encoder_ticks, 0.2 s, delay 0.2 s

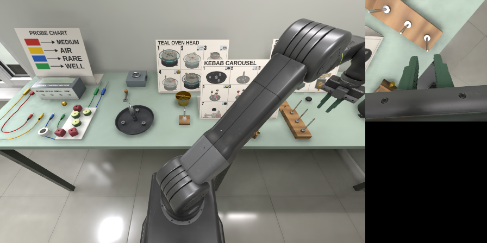R joints 57 53 42 0 85 -7, 370 -595 1046, 0 0 -100, -76 -65 0, 22. Torso joints 469. Base. Head 0 50. Camera -92 -3 1506, 64 0 -77, 0 -100 0
2694,2647,2527,2046,3018,1964,22,469,0,0,2048,2047,2617

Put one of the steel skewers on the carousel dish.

2697,2670,2595,2046,2928,1961,22,469,0,0,2048,2047,2617
